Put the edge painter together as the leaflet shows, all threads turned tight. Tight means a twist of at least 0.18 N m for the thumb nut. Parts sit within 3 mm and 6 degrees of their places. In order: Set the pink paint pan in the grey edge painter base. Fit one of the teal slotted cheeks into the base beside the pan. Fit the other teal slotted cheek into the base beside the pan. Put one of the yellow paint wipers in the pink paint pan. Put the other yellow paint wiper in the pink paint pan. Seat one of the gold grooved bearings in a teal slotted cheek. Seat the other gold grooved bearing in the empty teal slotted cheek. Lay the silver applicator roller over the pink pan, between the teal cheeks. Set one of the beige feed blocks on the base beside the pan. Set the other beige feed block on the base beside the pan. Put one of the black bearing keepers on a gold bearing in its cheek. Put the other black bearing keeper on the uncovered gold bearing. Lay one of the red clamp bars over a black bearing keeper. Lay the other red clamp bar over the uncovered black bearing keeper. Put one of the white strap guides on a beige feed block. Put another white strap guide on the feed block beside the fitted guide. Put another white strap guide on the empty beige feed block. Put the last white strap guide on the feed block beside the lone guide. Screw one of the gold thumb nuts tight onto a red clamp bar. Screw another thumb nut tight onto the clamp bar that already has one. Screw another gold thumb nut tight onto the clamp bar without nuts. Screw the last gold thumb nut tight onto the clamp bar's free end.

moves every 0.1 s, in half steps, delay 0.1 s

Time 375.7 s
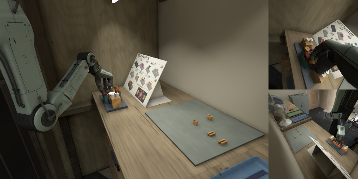C522 R447588467502600503550496586014t515539647i531571649m507572649r487551568e411566362

R504498501498550499500
R504500499500550500500
R504500499500552500500t512523492m500488494
R504498499498540499500
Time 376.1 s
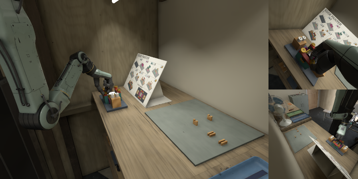C522 R447588468503600503575496566014t514539647i531570649m507573649r487552568e412566364

R503500499498520499500t515524492
Ri497489496m500492496
Ri497488496m500495498
R499500504499500502500
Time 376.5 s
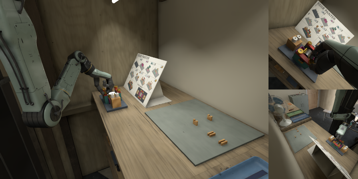C522 R448588467504600502584496555012t516539647i531572649m507568647r487552568e412566367

hold
hold
R499500504500514500500
R499500504500528500500t514524491i497486495m500495498
